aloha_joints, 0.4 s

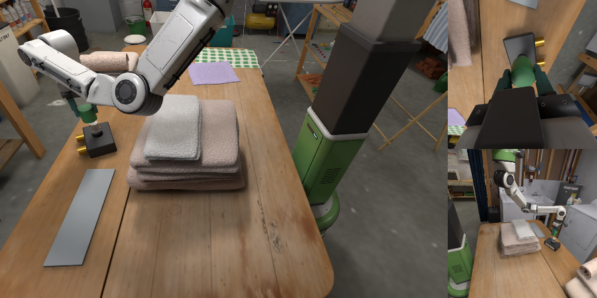R joints 151 -42 -114 83 -38 -101 -147, 807 -135 178, 0 1 -100, 95 33 0, 49. Torso joints 597. Base. Camera 464 635 693, -15 -71 -69, -99 16 5
[2.628, -0.733, -1.991, 1.450, -0.666, -1.761, -2.561, 0.52, 0.597, 0.000, 0.000, 0.000]

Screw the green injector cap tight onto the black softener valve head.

[2.692, -0.723, -2.021, 1.395, -0.651, -1.727, -2.669, 0.41, 0.597, 0.000, 0.000, 0.000]
